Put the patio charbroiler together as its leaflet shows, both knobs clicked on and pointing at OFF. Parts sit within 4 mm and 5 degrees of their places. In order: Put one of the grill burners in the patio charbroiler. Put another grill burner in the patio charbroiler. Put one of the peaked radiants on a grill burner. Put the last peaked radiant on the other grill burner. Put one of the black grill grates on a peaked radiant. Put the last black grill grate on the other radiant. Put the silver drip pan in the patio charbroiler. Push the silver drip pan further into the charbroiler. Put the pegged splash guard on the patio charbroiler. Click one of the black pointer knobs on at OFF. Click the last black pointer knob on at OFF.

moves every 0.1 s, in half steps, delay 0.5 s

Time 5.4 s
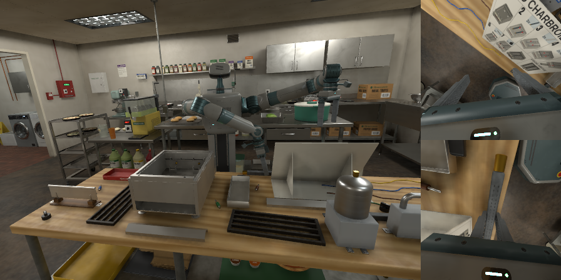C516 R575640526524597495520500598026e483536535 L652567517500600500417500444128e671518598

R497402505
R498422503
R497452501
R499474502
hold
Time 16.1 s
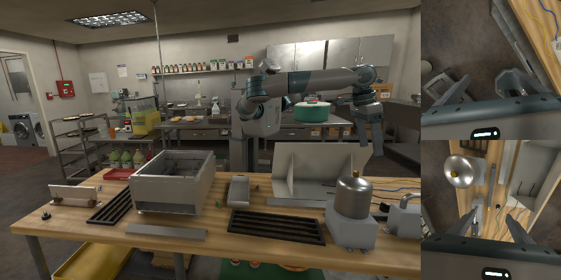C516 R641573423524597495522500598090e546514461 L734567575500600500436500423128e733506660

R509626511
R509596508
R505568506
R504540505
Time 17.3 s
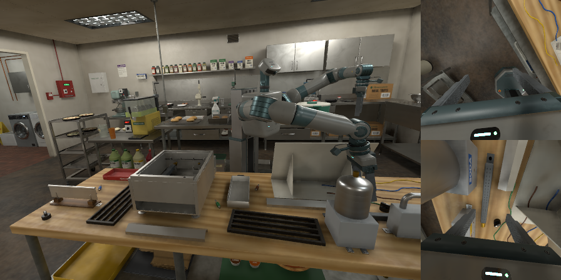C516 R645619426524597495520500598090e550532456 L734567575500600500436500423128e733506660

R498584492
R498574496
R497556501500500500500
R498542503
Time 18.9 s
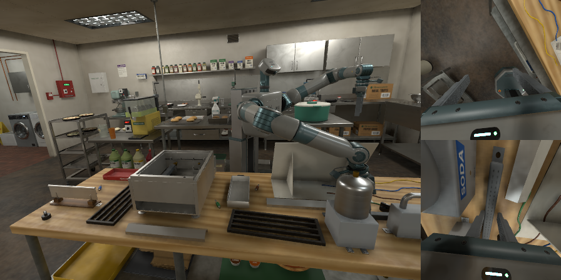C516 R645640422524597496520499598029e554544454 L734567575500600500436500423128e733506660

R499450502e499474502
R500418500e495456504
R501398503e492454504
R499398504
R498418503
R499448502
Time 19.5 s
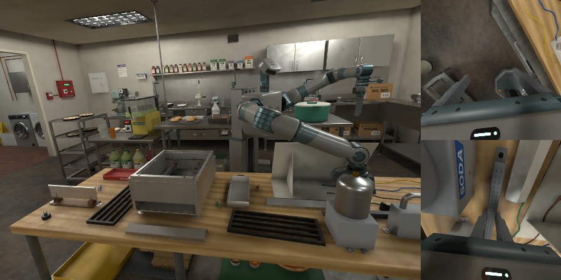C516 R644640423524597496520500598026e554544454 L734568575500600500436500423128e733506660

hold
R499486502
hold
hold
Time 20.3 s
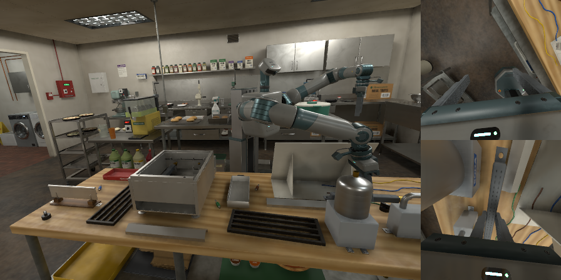C516 R645622423524597496520499598026e551535455 L734568575500600500436500423128e733506660

R495392504498496499500
R489360509499490502500
R474338516498478503500e483432515
R460332526495464507500
R447332531494454508500
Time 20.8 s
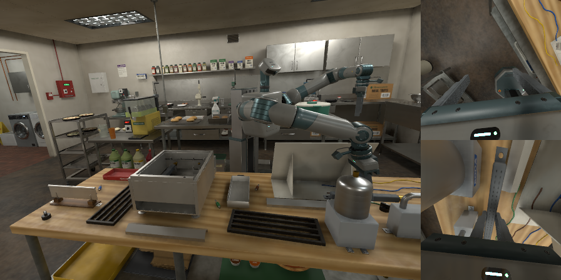C516 R645620422524597496520499598026e551534455 L734568575500600500436500423128e733506660

R439336535496446509500
R429346539498438510500
R423362541498430510500
R415394548499422509500e461470514
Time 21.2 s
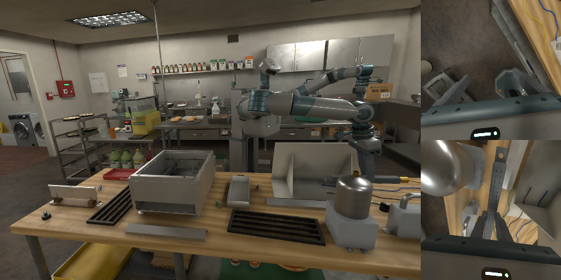C516 R642599424523597497513500599026e548527457 L734567575500600500436500423128e733506660

R409426551499418509500e453486511
R405458553502414508500e447498510
R402476554503412507500e447510507
R402488554505410506500e445518506
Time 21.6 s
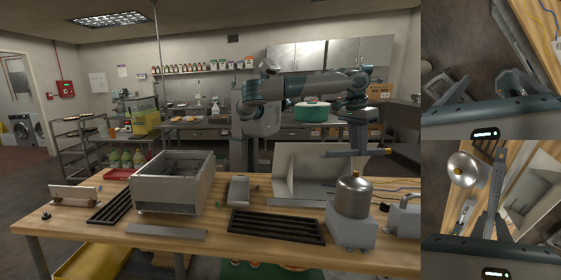C516 R633574429518598501482503598026e542517460 L734567575500600500436500423128e733506660

R400496553507410505500e442524506
R401500555508410503500e442528506
R401504555509410501500e444530507
R402506554510412500500e443532509
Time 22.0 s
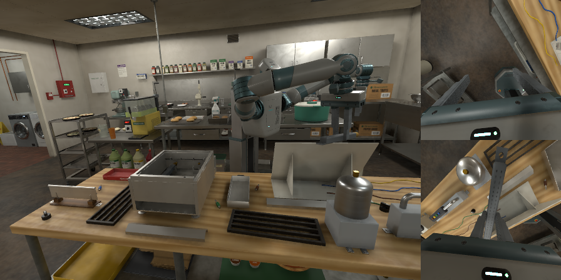C516 R618563436512599507440502580026e533513462 L734567575500600500436500423128e733506660

R406508552511414498500e447532510
R416508547511424498500e453530509
R427510542511434498500e460526509
R444508532511450498500
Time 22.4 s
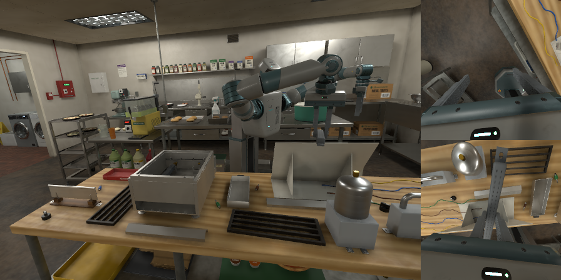C516 R602563445505599514408499540026e523517463 L734567575500600500436500423128e733506660

R458508525508464498500
R477502516506478499500
hold
hold
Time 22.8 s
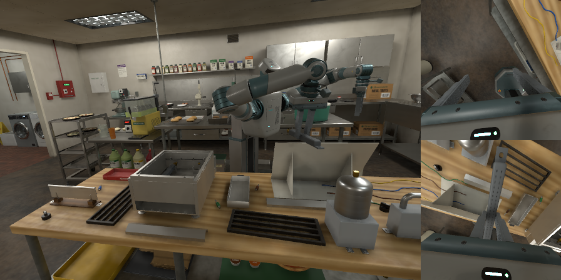C516 R588565452498598520400499494026e513522465 L734567575500600500436500423128e733506660

hold
hold
hold
hold
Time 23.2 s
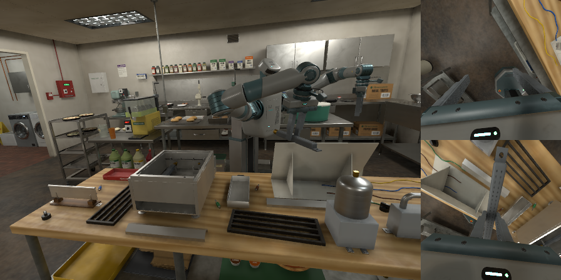C516 R581567456494597524403500474026e508526466 L734567575500600500436500423128e733506660

R501492506
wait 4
B499498496
B494494486
B487488471
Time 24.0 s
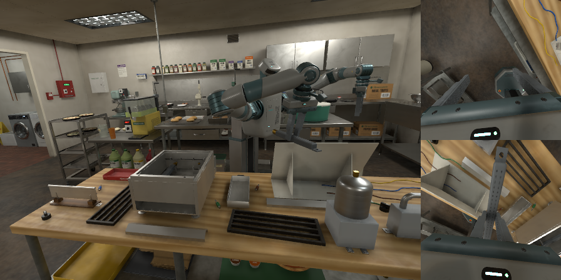C516 R581567456494597524404500473026e508526466 L734567575500600500436500423128e733506660

B480481456
B475475443
B470472434
B468470428
B467470427
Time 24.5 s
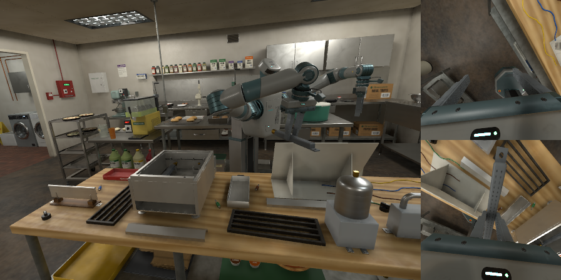C516 R578567456494597524403500475026e504526467 L733568572500600500435500424128e733506657

B468471429
B471474434
B475477443
B481482456
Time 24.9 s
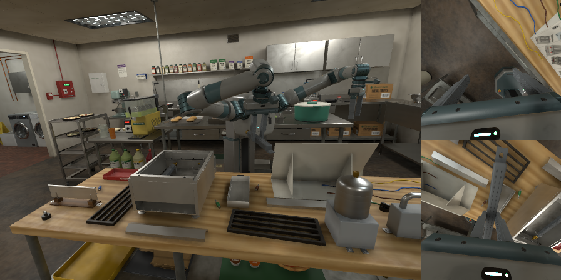C516 R538567459498597525400500490026e468526482 L709567550500600500424500435128e723506634

B488487471
B495494486
hold
hold
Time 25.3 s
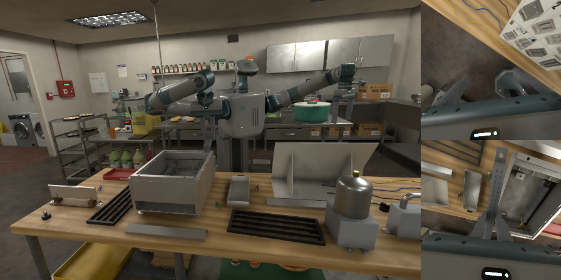C516 R489567473504597525401501511026e425526510 L674567527500600500412501452128e706506606

hold
hold
hold
hold
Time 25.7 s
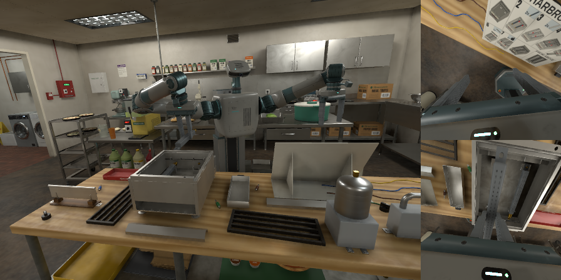C516 R467567483506597524402501520026e408526525 L657567519501600500408501460128e696506594

hold
hold
hold
hold
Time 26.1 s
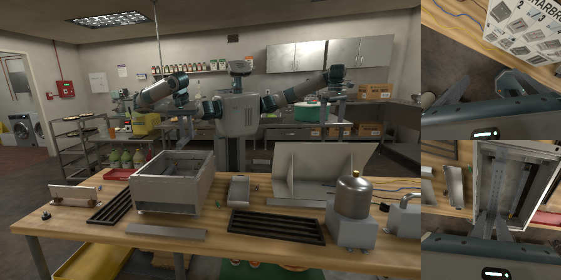C516 R469567482505597524402500520026e408526525 L659568518500600500408500460128e697506594

hold
R502520504
R503550502
R505594503
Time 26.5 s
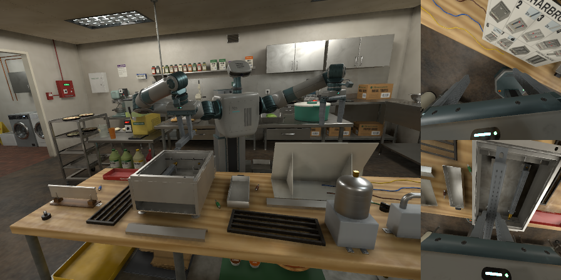C516 R468567482505597524402500520026e408526525 L658567518500600500408500460128e697506594

R505622503
R505630506e488542504
R505620506e492536502
R505594506e494524501
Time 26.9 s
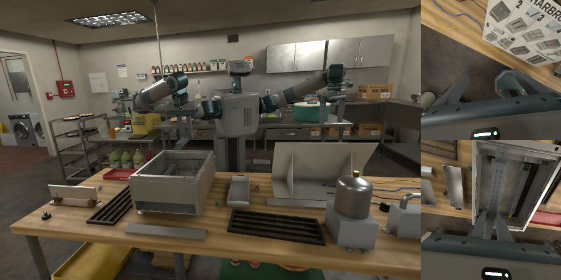C516 R468567482505597524402501520026e408526525 L658567519500600500408500460128e697506594

R504566505
R502536504
hold
hold
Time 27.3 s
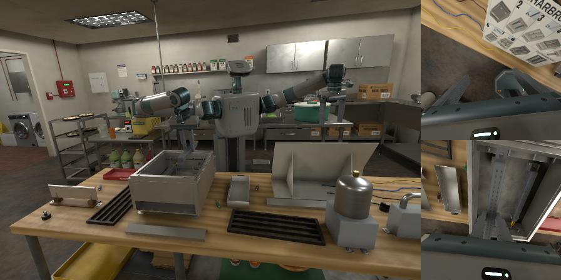C516 R469586483505597524402500520026e405533526 L658567518500600500408500460128e697506594

hold
hold
R502510504
R502526504
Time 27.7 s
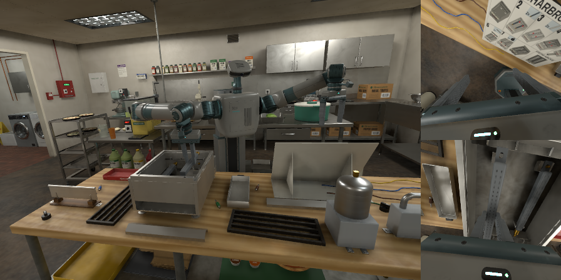C516 R470600483505597524402500520026e404537526 L658567518500600500408500460128e697506594

R502542504
R501546503
R501540503
R501532503
R502522501
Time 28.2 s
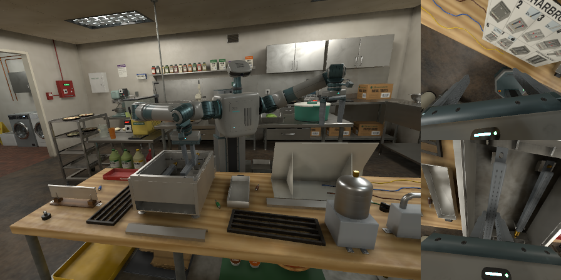C516 R469601483505597524402500520026e404537526 L658567519500600500408500460128e697506594

R502518501
R502516501
R501514503
R501508503
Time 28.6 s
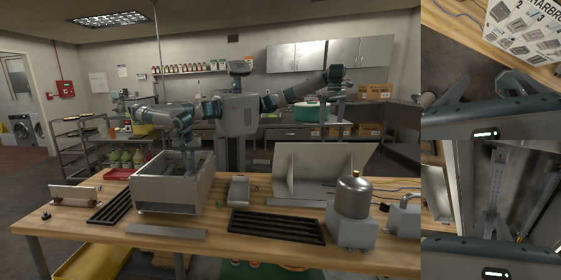C516 R470609483505597524402500520026e404540526 L658567518500600500408500460128e697506594

hold
hold
hold
hold
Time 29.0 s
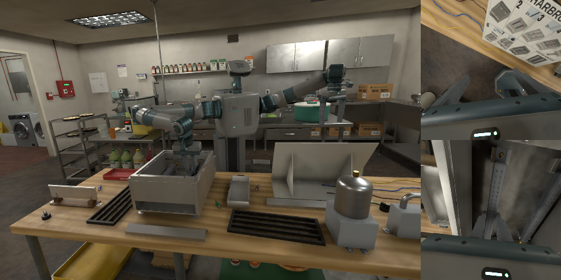C516 R470614483505597524402500520026e404541525 L658567518500600500408500460128e697506594

R502500504500500500518
hold
hold
hold
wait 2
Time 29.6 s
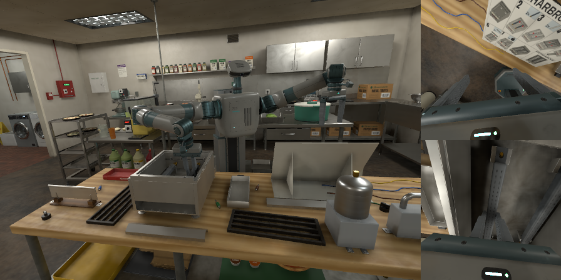C516 R470616483505597524402500520026e404542525 L658567519500600500408500460128e697506594

R501494503
R499472502
R500442500e503478499
R504400501
R516370499499504502522
R550368488498518503500
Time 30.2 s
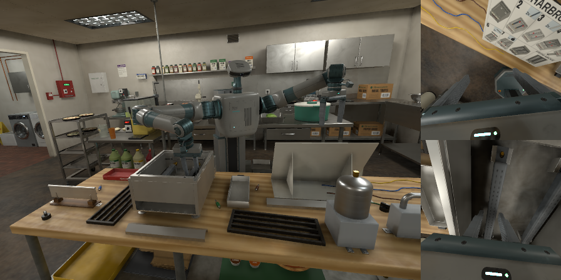C516 R470616483505597524402500520044e404542525 L658568519500600500408500460128e697506594

R588388476497532505500
R626428466497544505500e577440427
R651464458495552504500e593444419
R663490455495558504500e601452417
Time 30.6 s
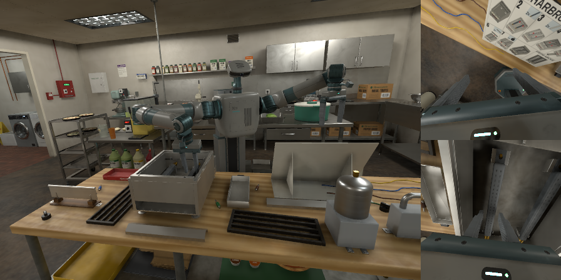C516 R470609483505597524402500520044e404539526 L658568519500600500408500460128e697506594

R666506454493560503500e607462419
R666514454494560501500e612470422
R667522453496560499500e620476425
R667526453494560498500
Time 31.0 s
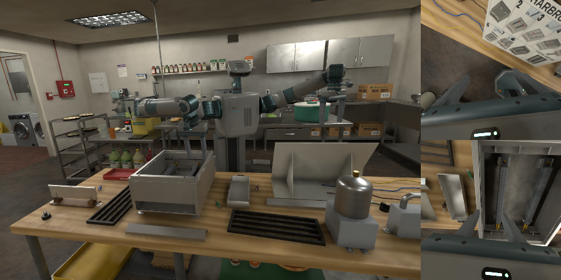C516 R481590480507598521406499534066e411531519 L658567519500600500408500460128e697506594

R667528453494562498500
R665528451495562497500
R665528451496562495500e636496448
R665528451497560493500e641498454
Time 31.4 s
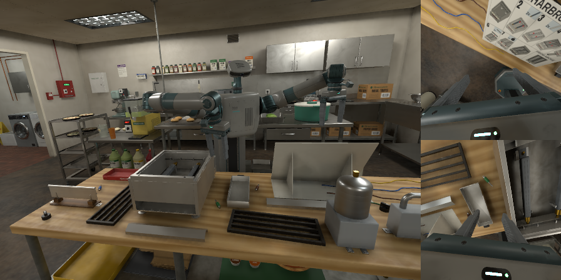C516 R507590472510598516422498562066e428524506 L658568519500600500408500460128e697506594

R665530451497560493500
R665532451497560493500
R662538452497560493500
R657550453498558492500
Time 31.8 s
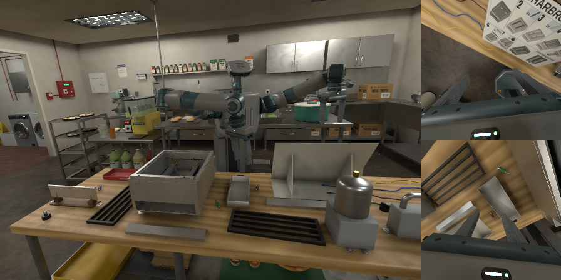C516 R534594464514599510447499585066e449521495 L659568519500600500408500460128e697506594

R647560456498554492500
R623572463498546492500
R595576471498536492500
R560570481497522493500e567548495
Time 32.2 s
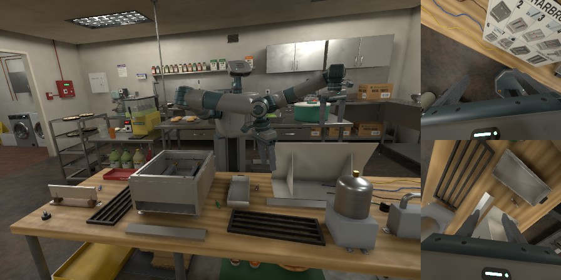C516 R561599456518598504478500598066e472520488 L659568519500600500408500460128e697506594

R530558489498512496500e538538497
R511538495e517524500
Re510514500
hold
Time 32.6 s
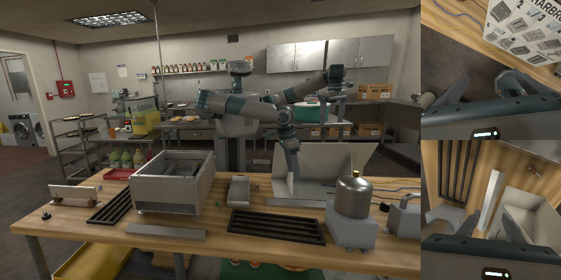C516 R586608449522598498509500600066e495526486 L659568519500600500408500460128e697506594

hold
hold
hold
hold
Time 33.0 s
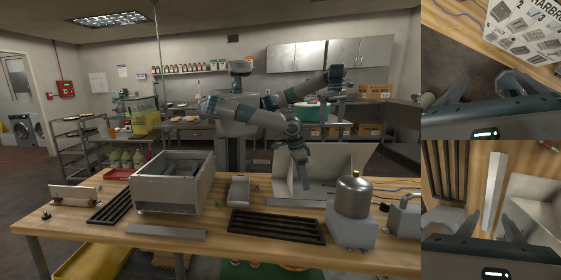C516 R594618446523597496519500598066e503532485 L659568519500600500408500460128e697506594

R494498501
R493498500
hold
R494498498
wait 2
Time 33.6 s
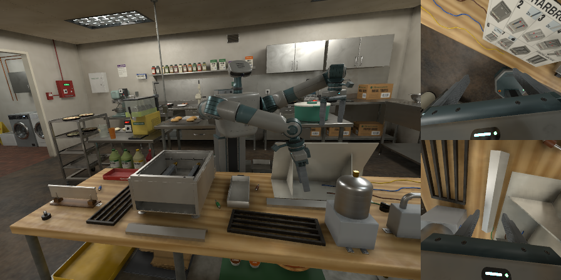C516 R594619446524597495519500598066e503532485 L659568519500600500408500460128e697506595

hold
R498520503
R499544502
R499572502501502498500
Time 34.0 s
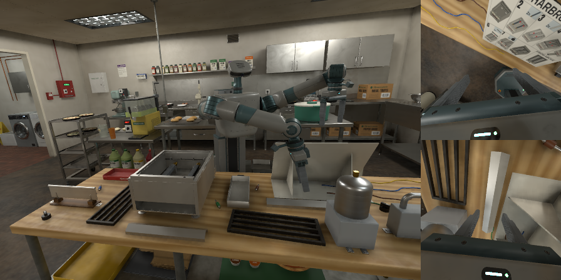C516 R594619446524597495519500598066e503532485 L659568519500600500408500460128e697506595

R500584500
R499582502
R498572503498500499500
R496556502
R498540503
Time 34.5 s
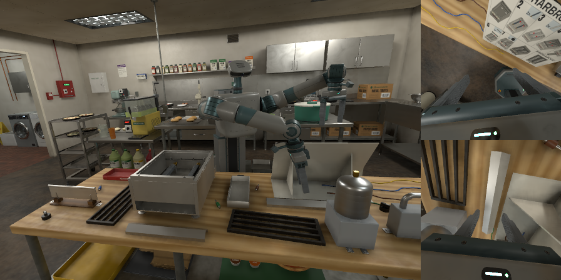C516 R594621446524597495519500598066e503534485 L659568519500600500408500460128e697506595

R497524501
hold
R497502501
hold
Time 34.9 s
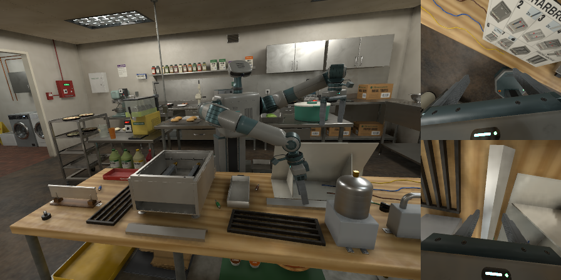C516 R594635446524597496520500598066e504542484 L659568519500600500408500460128e697506595

R498498503500500500460
R499498502500500500460
R499498502500500500460
R497498501500500500490
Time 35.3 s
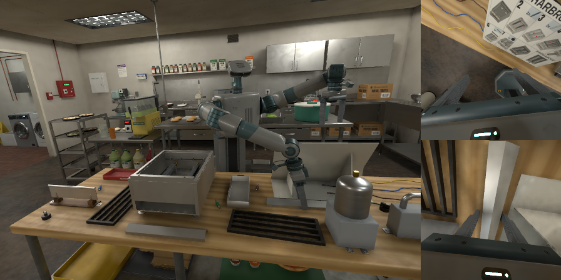C516 R594640446524597495520500598066e505545484 L659568519500600500408500460128e697506595

R497494501500500500490
R497476501500500500490
R499452502
R499420502
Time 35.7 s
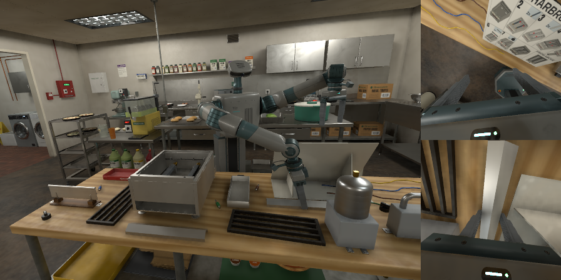C516 R594640446524597495520500598054e505546484 L659568519500600500408500460128e697506595

R498402503
R496404502e495448504
R496422502
R497452501
hold
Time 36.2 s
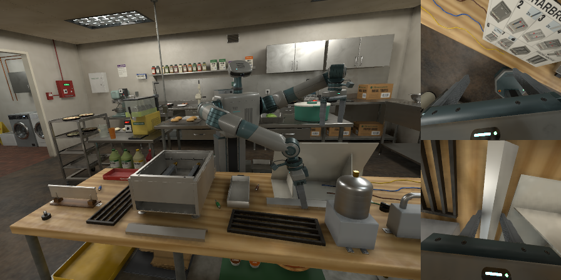C516 R594639446524597495520500598054e505544484 L659568518500600500408500460128e697506595

hold
R499492502
hold
hold
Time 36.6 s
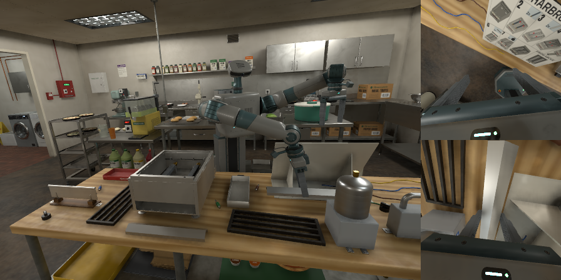C516 R594624446524597495520500598054e503536485 L659567519500600500408500460128e697506595

hold
hold
R498494503
hold
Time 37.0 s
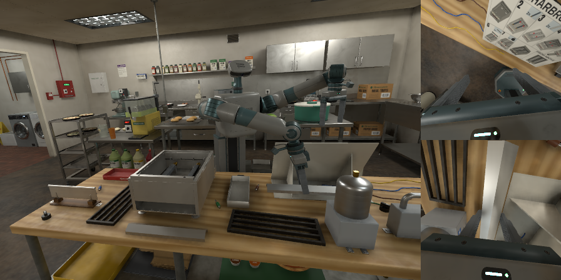C516 R594622446524597495520500598054e503534485 L659568519500600500408500460128e697506595

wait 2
R487472505498496499500
R473446508500494500500
R455406512499488502500
R439378518499484502500
R428356520499480502500
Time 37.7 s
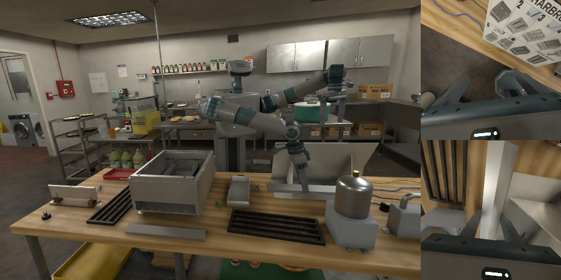C516 R594622446524597495520500598054e503534485 L659568519500600500408500460128e697506595

R421344523501480503500e431424518
R421338523501478503500e438422523
R418338523499478504500e439424528
R415340524499476504500e438430530
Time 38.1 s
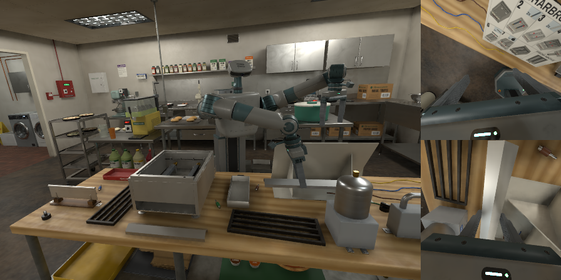C516 R590613447524597496516501599054e499530485 L659568519500600500408500460128e697506595

R404352526499474504500e432440531
R381386532501468503500e412460529
R356426539501462503500e389484527
R336462544501456506500e370504529
